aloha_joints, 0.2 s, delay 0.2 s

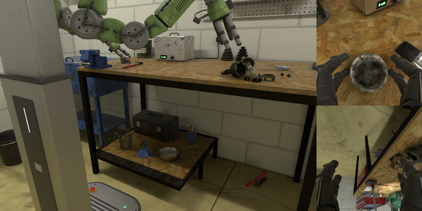R joints 57 -25 88 73 123 144 41, 322 -565 889, 23 -35 -91, 90 42 7, 126, tips 18 -74 147, 18 74 147, -18 74 147, -18 -74 147. L joints 24 50 15 24 65 -81 44, 775 332 748, 57 -42 -71, -60 -80 0, 89, tips 18 53 147, 18 -52 147, -18 -52 147, -18 52 147. Torso joints 731. Camera -532 -799 942, 79 52 -33, 54 -84 -3
[0.413, 0.878, 0.256, 0.411, 1.127, -1.413, 0.765, 0.71, 0.018, 0.053, 0.147, 0.018, -0.052, 0.147, -0.018, -0.052, 0.147, -0.018, 0.052, 0.147, 0.997, -0.438, 1.543, 1.273, 2.149, 2.521, 0.724, 1.00, 0.018, -0.074, 0.147, 0.018, 0.074, 0.147, -0.018, 0.074, 0.147, -0.018, -0.074, 0.147, 0.731]

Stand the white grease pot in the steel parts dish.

[0.411, 0.879, 0.253, 0.411, 1.124, -1.406, 0.763, 0.61, 0.018, 0.047, 0.147, 0.018, -0.044, 0.147, -0.018, -0.044, 0.147, -0.018, 0.044, 0.147, 0.997, -0.438, 1.543, 1.272, 2.148, 2.521, 0.725, 1.00, 0.018, -0.074, 0.147, 0.018, 0.074, 0.147, -0.018, 0.074, 0.147, -0.018, -0.074, 0.147, 0.731]
